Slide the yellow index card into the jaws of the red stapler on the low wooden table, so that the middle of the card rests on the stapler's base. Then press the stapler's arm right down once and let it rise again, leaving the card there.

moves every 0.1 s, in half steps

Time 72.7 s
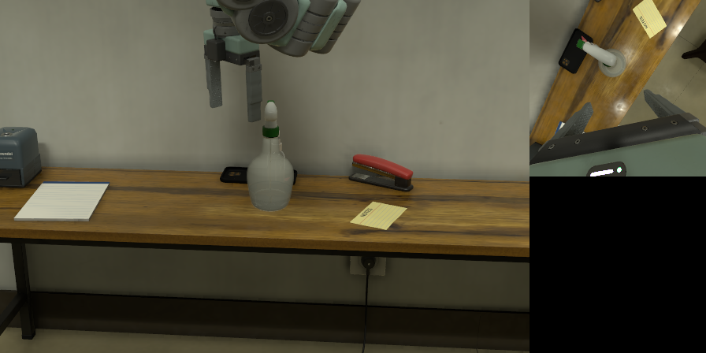C520 R486592602504600506563502423110e520526559

R500500500500500500460
R500490500502508504460
R500476504506522510460
R504468510511542520500e537502483
R504466514515560530460e549510472
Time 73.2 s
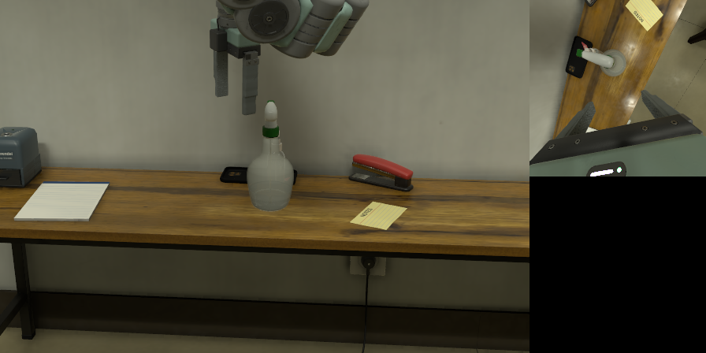C520 R486587603496599512545512412095e524526557

R509470518513570538463e559512462
R511474522511570542500
R515478528507568544500
R519480529505564542500
R521484531503552538500
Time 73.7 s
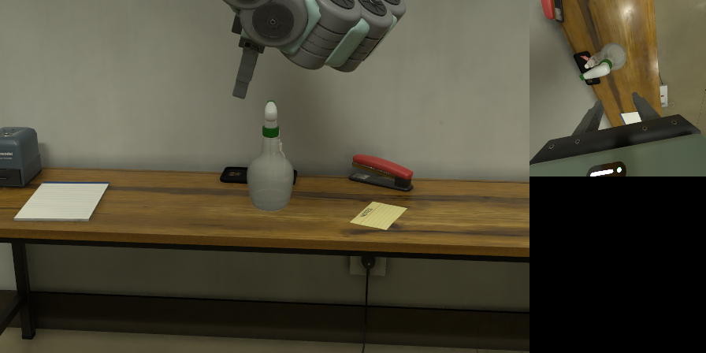C520 R490581610474592529481524405063e538530547

R523490527501538528500
R517494519501524518500
hold
hold
hold
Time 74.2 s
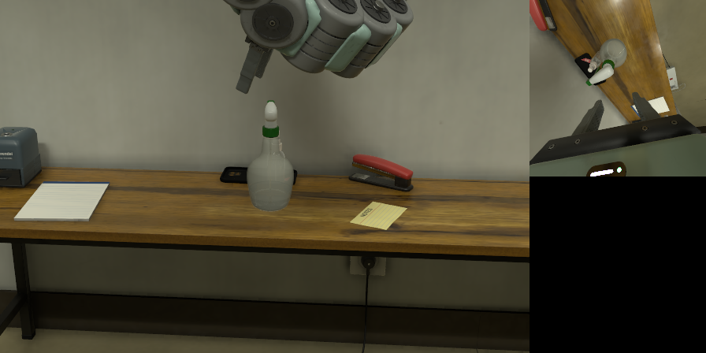C520 R493580613469589533465521409063e542533544

hold
B500499500
B501494500
B503484500
R504500502 B505472500
B507462500
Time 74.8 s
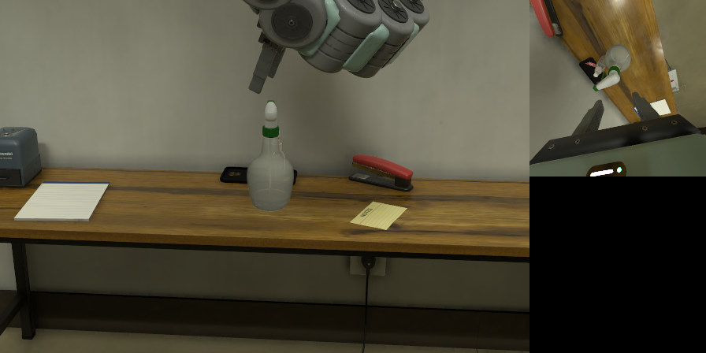C520 R501580614469589533465521409063e548533545

B509453499
B510446499
B511440500
B512437500
B512435500
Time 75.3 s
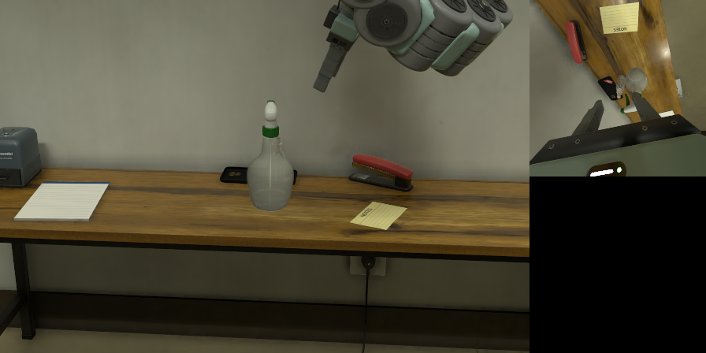C520 R533580617469589533465521409063e578533548

B512435499
B511437499
B510442500
B510447500
B509454500
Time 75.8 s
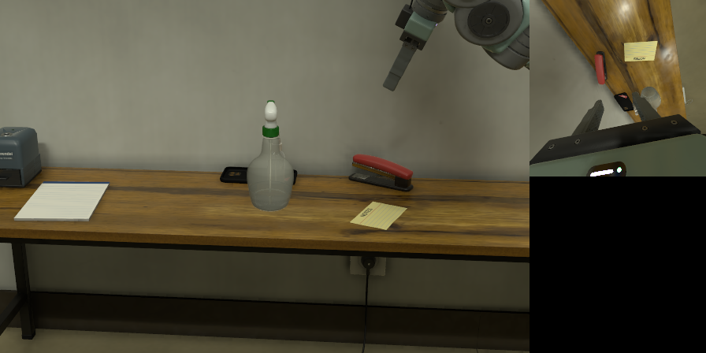C520 R566580621469589533465521409063e612533551

B507463500
B505473500
B503484499
hold
hold
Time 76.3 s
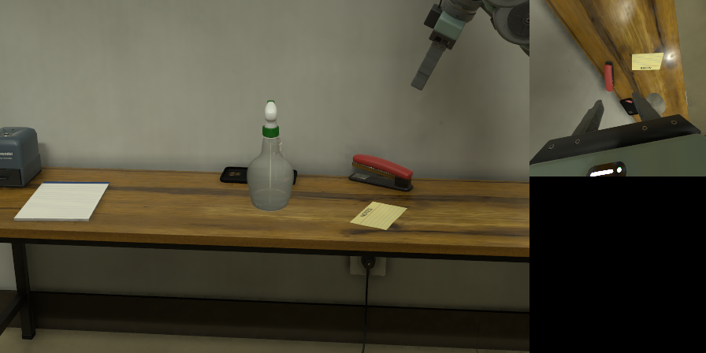C520 R577580622469589533464521409063e625533553

R496502500 B500500500
R500514510498502500500
R503528520498502502500
R495550532496506506500
R497568544492510508500
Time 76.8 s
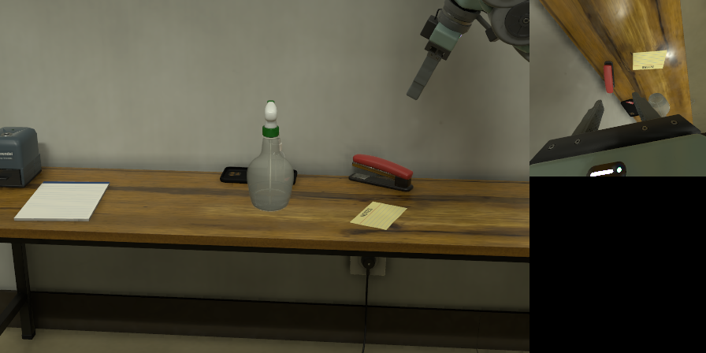C520 R576588627467589531461517409063e623536555

R500578552490512508500
R502582554490514508500
R502588550490516508500
R499590548490516508500
R499588546490514508500
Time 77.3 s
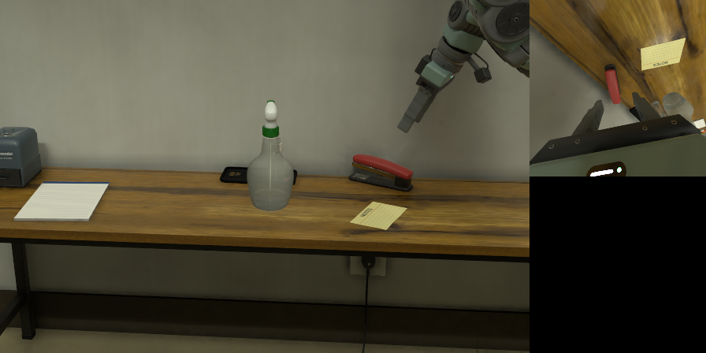C520 R576610640462589526450504413063e613546565

R495586544490512506500
R493578536
R489566528
R491548518
R492528514502502498500
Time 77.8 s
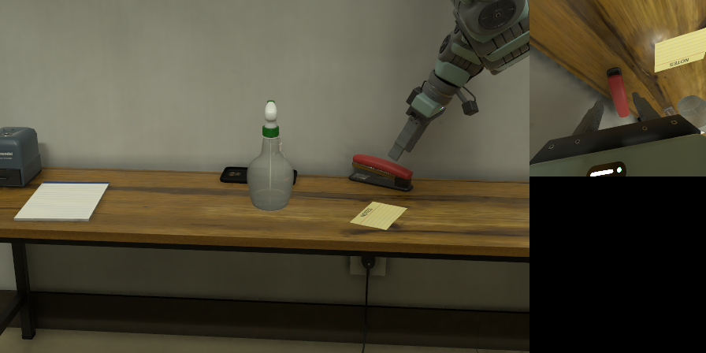C520 R574627647461589524447499415063e602552575

R496514508
hold
hold
hold
hold
R490518500500502500497
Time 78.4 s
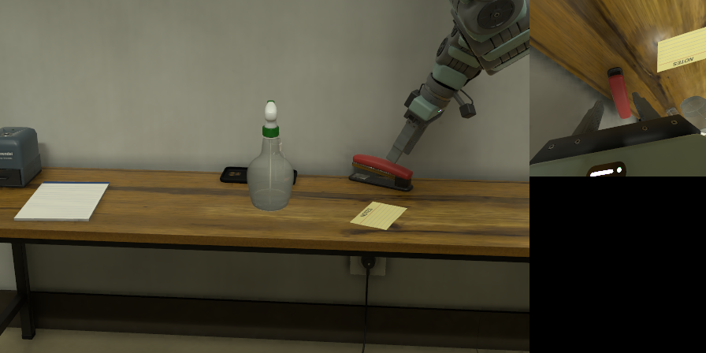C520 R573628647462589524447500415063e601553575

R478536503
R470546507
R472548511
R478544511
R484534510
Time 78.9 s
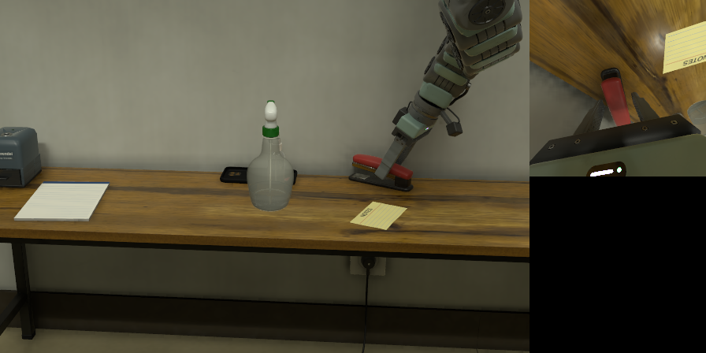C520 R567639649461589524446499416060e593556579

R490520506
R498508502
hold
R502502498500500500465
hold
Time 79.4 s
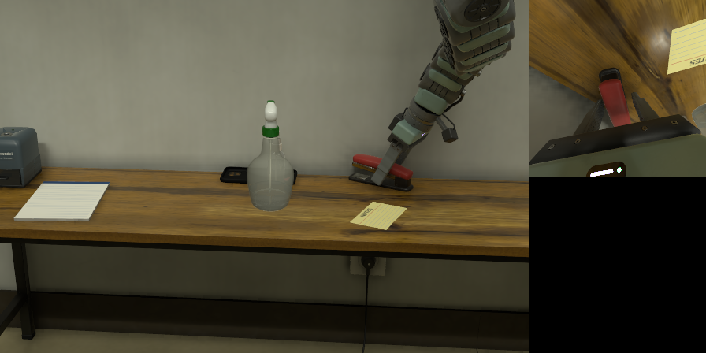C520 R566642650461589525446500416060e591556580

hold
hold
hold
hold
hold
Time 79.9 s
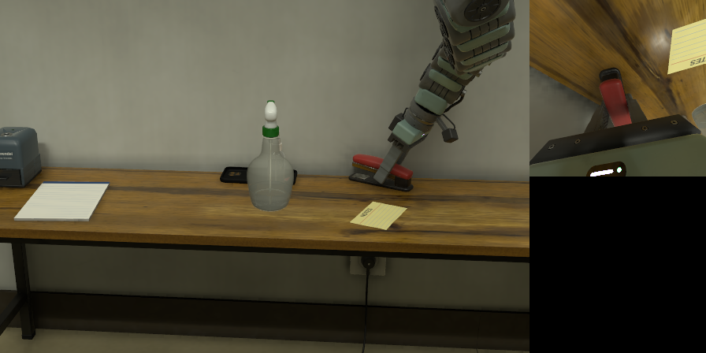C520 R566642650461589525446500416035e591556580

hold
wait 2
R504500496500494500500
R508498490500486500500
R514498486500478500500e509484518
R517498481500472500500
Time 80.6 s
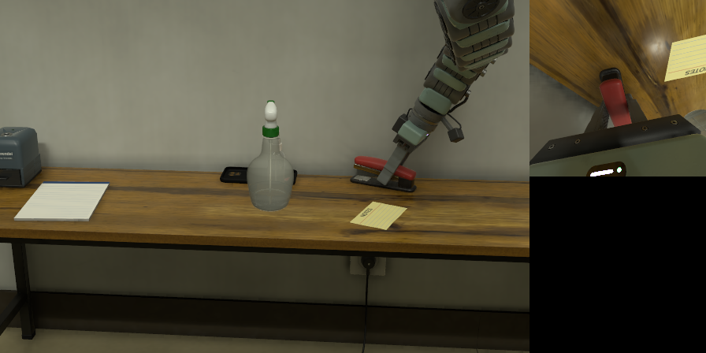C520 R568642648459589520456500410035e593554582

R517498483500470500500
R517498481500470500500
R512498486500476500500
R508498490500482500521
hold
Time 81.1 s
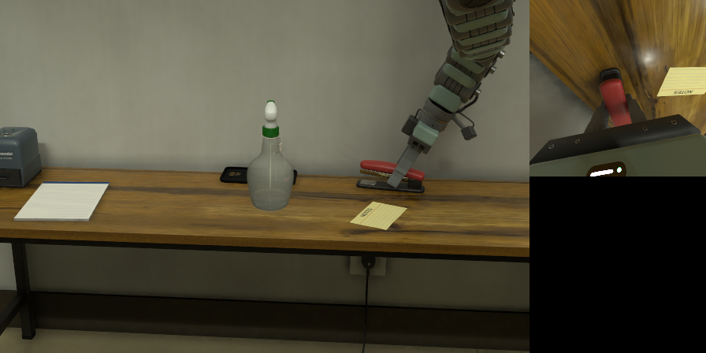C520 R571642644456589511476500403036e595550588

hold
R500502498
hold
hold
hold
hold
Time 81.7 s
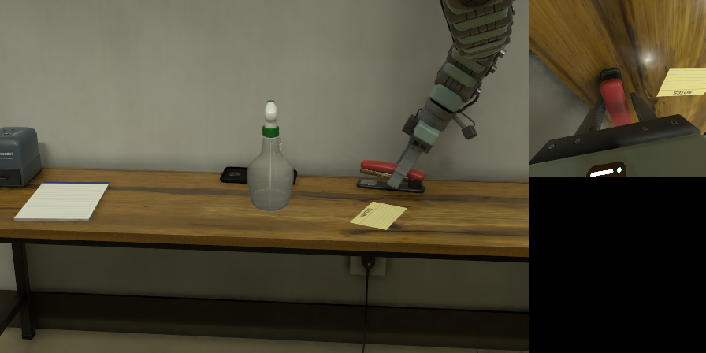C520 R571642644456589511476500403056e595550588

R506476500
R510448498
R512432490508494498500e530502447
R505428480516488496500e542498431
R501434472522484493540e546498423
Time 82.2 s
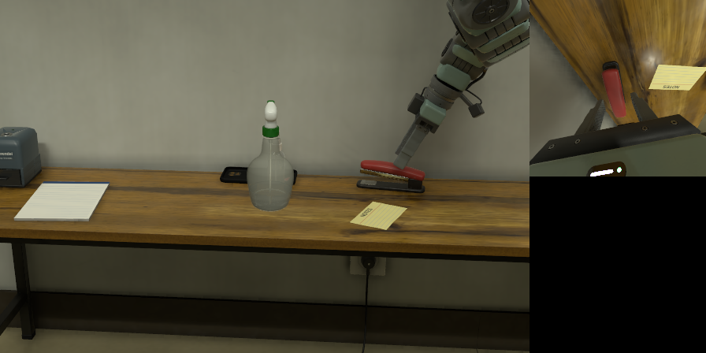C520 R573629642457589514479506402056e601550578

R495452468528478487500e548502420
R489468466533472483500
R483478461537468479500
R481482453541462469500
R474492439541456459500
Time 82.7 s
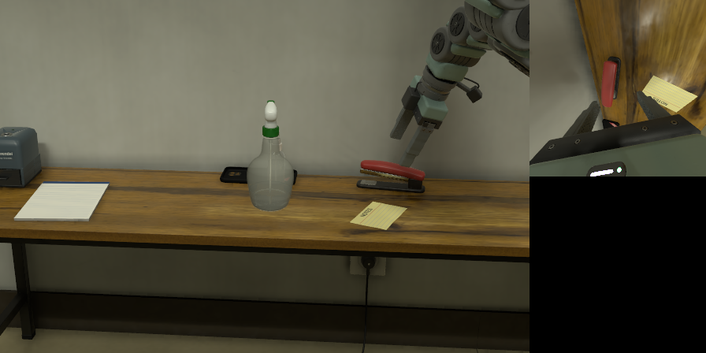C520 R571620631472590534513539409087e611551556

R464502429536452449500e492508422
R460510423530450443500e468526431
R458512425522452439500e448528450
R460522421510454438500e439518476
R460530425500456438500e432512498
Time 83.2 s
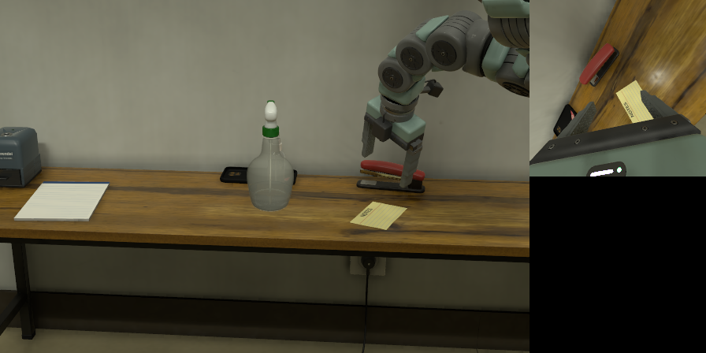C520 R561625611502589546568532434096e603555541

R462538427492460440500e422516510
R464546437488466450500
R470554445487474462500
R483550463489484476500
R493538482
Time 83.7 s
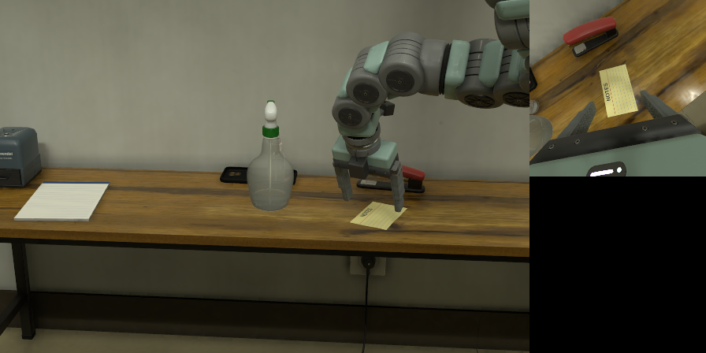C520 R554637597522588541588500452096e587560544

R498520496
R500508500
hold
hold
hold
R502502500
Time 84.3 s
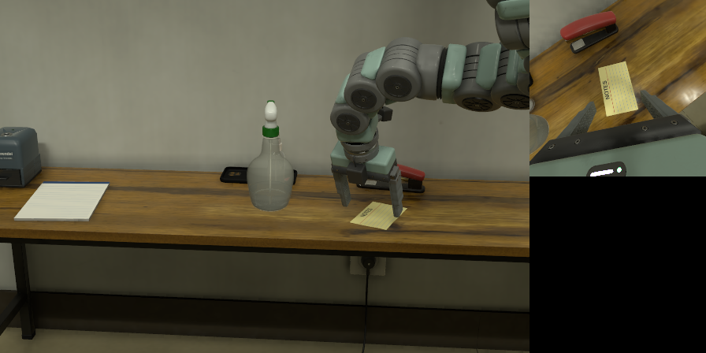C520 R554639597522589541588500452096e586561544

R502506500
R502510500
R502510500500500498500
R502510500
R500510500
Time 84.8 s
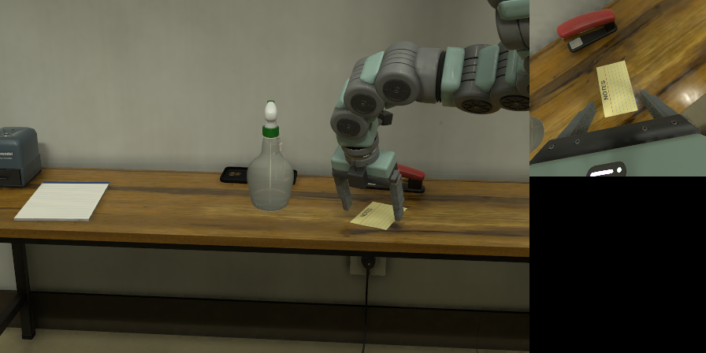C520 R554641597523588541588500452096e585562544

R500510500
R500510500
R500512500
R498512500
R498510500
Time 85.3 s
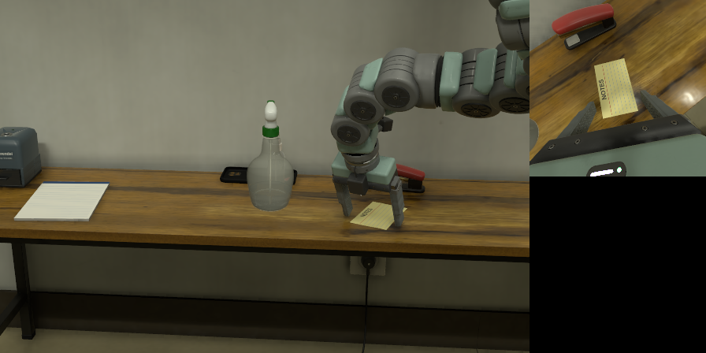C520 R554644597523588541588499452096e585564543

R498510500
R502512502
R502500500
hold
hold
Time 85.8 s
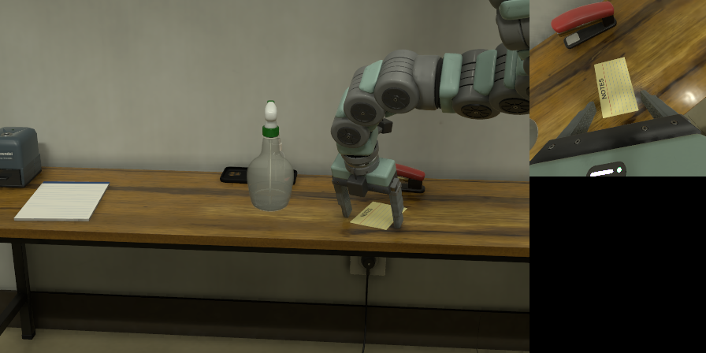C520 R554645597523588541588500452096e585564543

hold
hold
hold
R500502502500500500487
R500504502500500500476
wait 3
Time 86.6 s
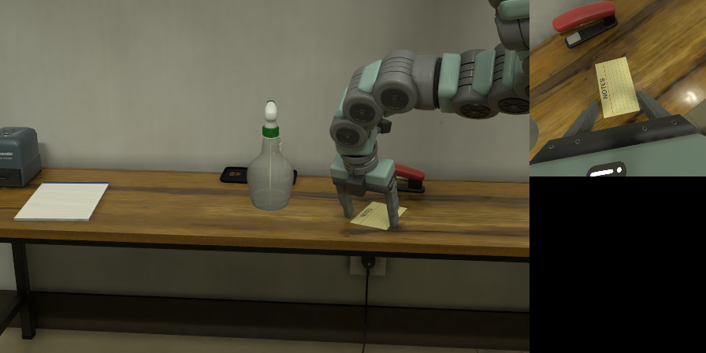C520 R554645598522588541588500452083e585564543

hold
hold
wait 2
R500500502500498498500
R487486516500494498500
R467472533500488500500
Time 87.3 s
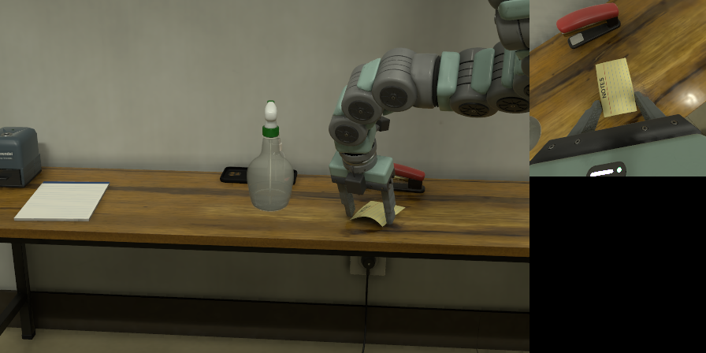C520 R553644598522588541589499454072e584564544

R448466552502478500500
R440474562502468500500
R442484568502462500500
R446490574502462500500
R460496579504468500500
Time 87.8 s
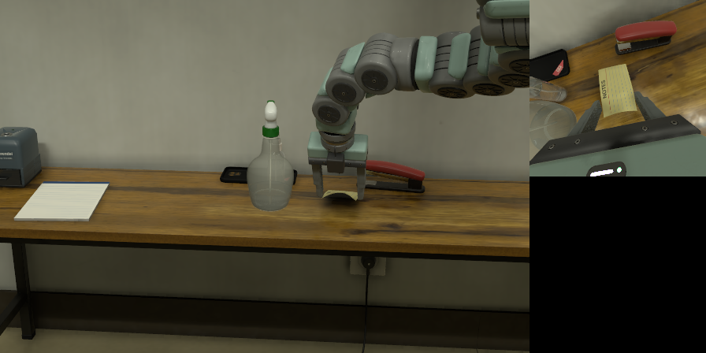C520 R538638617509588547598499482072e577559553

R473498585504476500500
R497500586504488500500
R509498586
R516498566
R519500543502498500500
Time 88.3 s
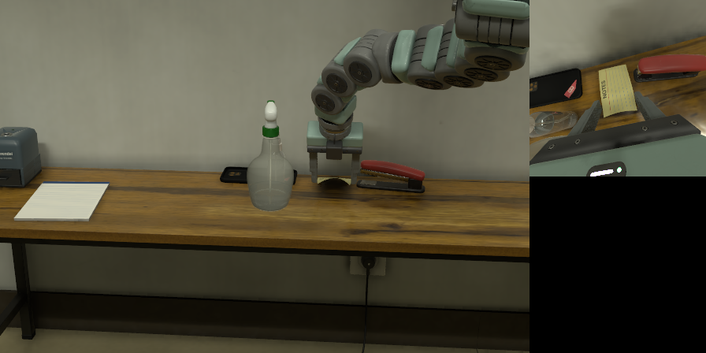C520 R538638637506587549599500489072e571557561

R515500520
hold
R500500500
hold
hold
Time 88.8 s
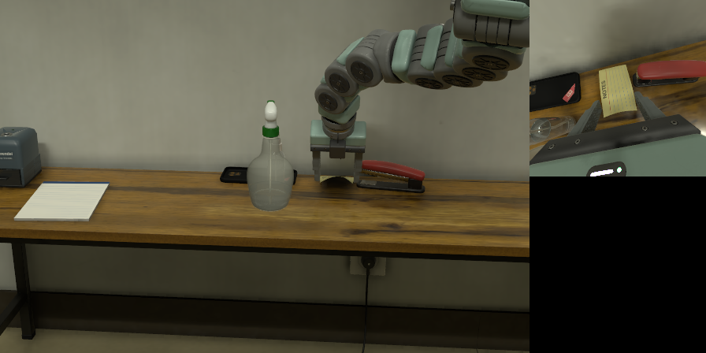C520 R539638638505587550600500490072e571557562

R510500510
R520500515
R530500513
R538504503
R544510493e538512489
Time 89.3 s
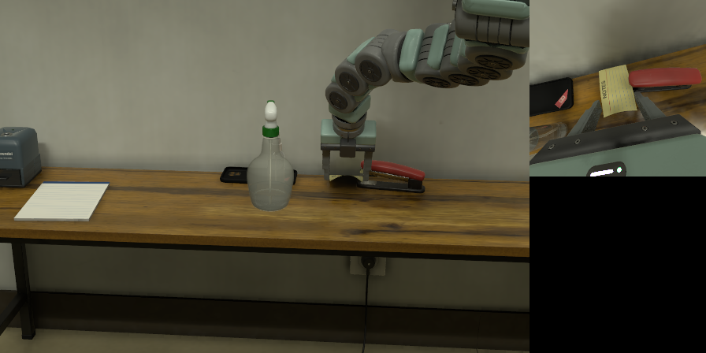C520 R546638640505587550600499490072e574557563

R544512489
R542514489502500502500
R542514493
R540514493
R534510493
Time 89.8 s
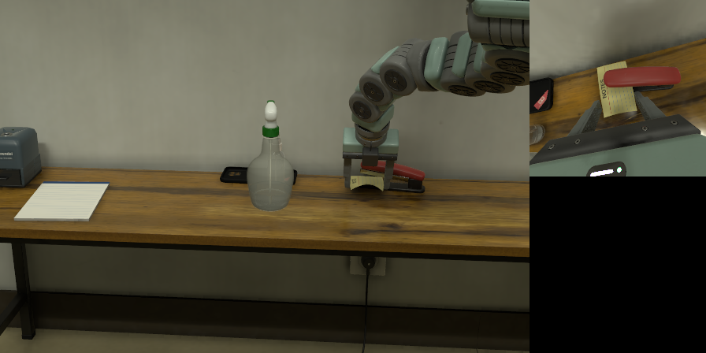C520 R557642638505586550599500490072e584559559

R522506493
R514502496500500500515
R506500500
hold
hold
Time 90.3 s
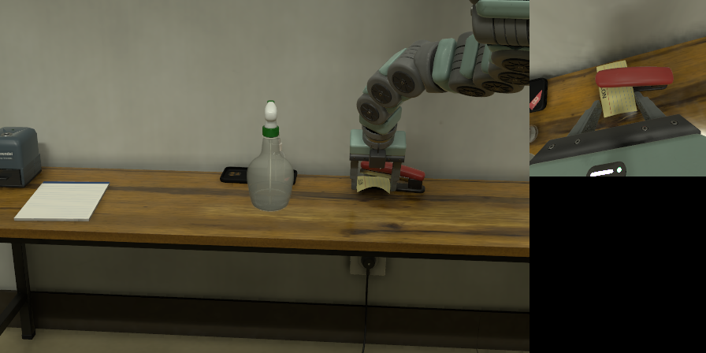C520 R559642637505586550600500490074e587559558

hold
hold
R500496498
R500482494
R500466490498500500460e514490494
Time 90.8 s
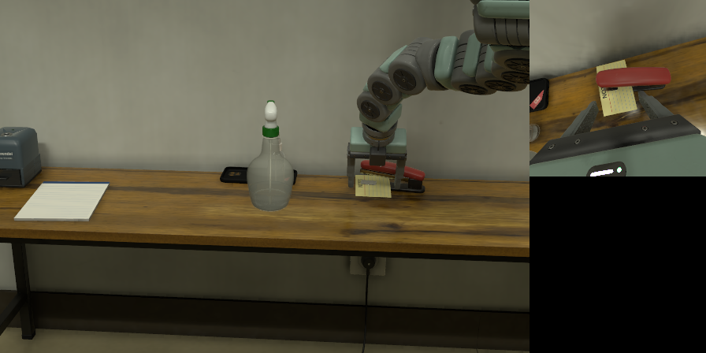C520 R560640636505586550599500490087e588558558

R500450494498500500460e514494490
R498438504500500500460e510488498
R497442520
R501456534
R495472548500500500460
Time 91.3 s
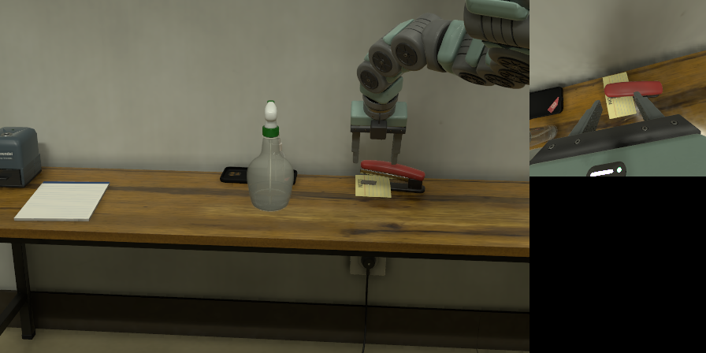C520 R560627640505586550599500490065e589555559

R492486554500500500460
R493500548500500500460
R497508536500500500460
R501508520500502500460
R498504506502500500465
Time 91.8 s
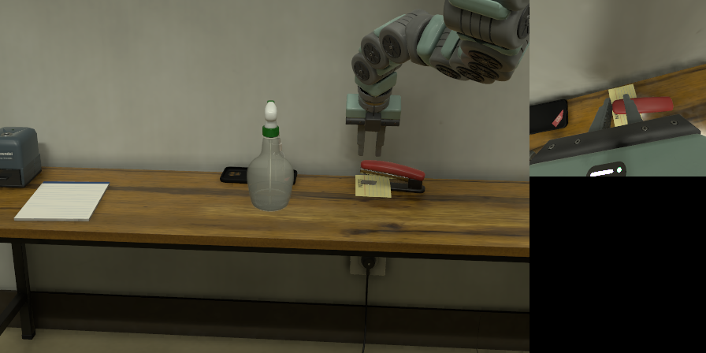C520 R558627650505587550599500490022e582554566

hold
hold
hold
hold
hold
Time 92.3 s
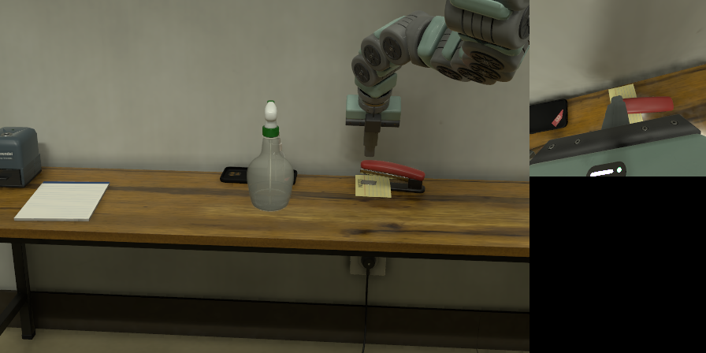C520 R558627650505586550599500490000e582554565

R502510500
R500522500
R498530498
R496530498
R496532496
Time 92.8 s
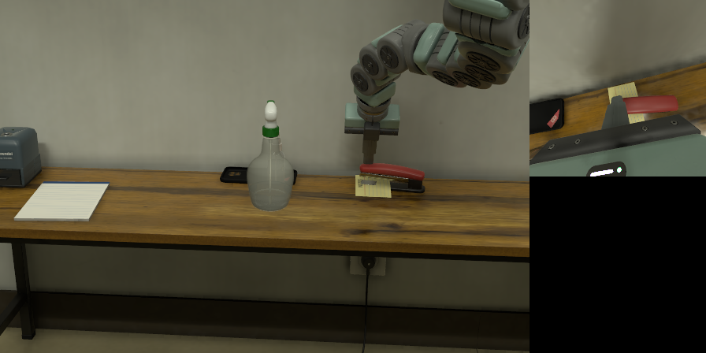C520 R558632650505586551599500490000e581556565

R498534494
R500532492
R500528490
R502526490
hold
hold
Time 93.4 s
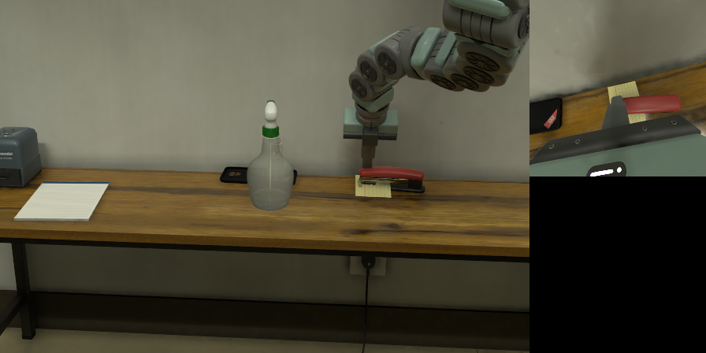C520 R557634650505586552600500490000e580558564

R502510492
R504494492496500500540
R504476492496500500540
R504466492498500500540
R502448486498500502540
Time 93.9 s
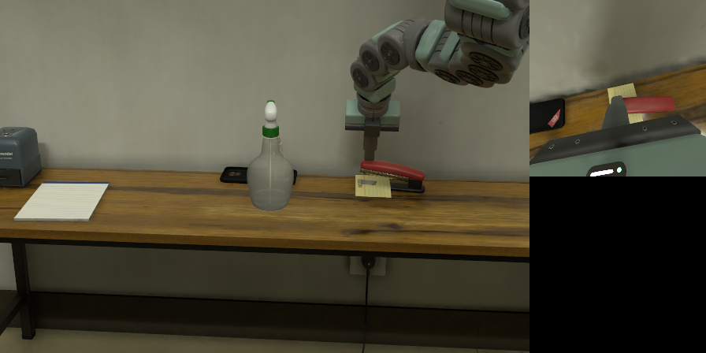C520 R558629649506586550600499490000e582555565

R503428478498500502540
R509420468500500500540e542470485
R511428452500500500540e543478475
R506444442500500502540e535492469
R508456446498500500540e527498467
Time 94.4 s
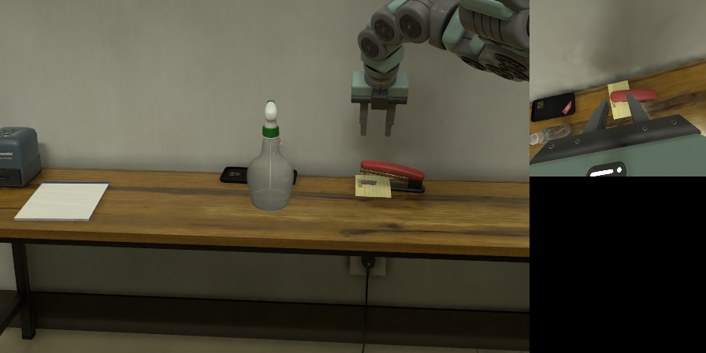C520 R560611639505586551599500490044e592549560

R507470458498500500540
R503482472500500500540
R504494484498500500540
R500498494498500500539
hold
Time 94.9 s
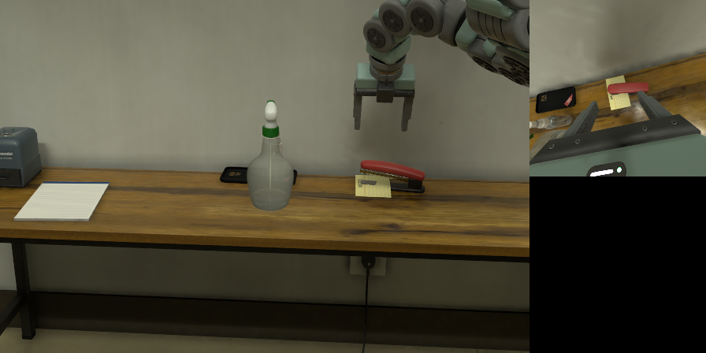C520 R561607632505586550599500490089e595549556

hold
hold
hold
hold
hold
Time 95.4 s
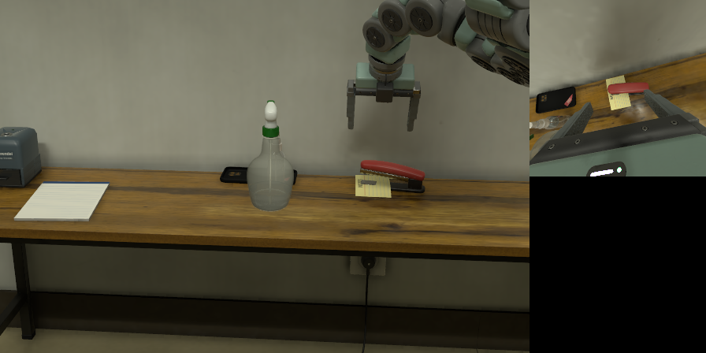C520 R561607632505587550599500490110e595549556

hold
hold
hold
hold
hold
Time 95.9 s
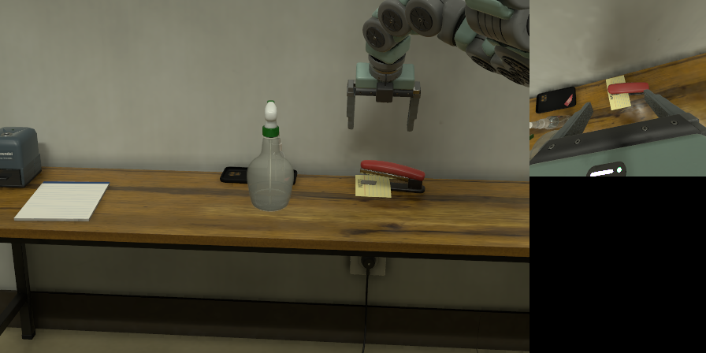C520 R561607632505587550599500490110e595549556

done
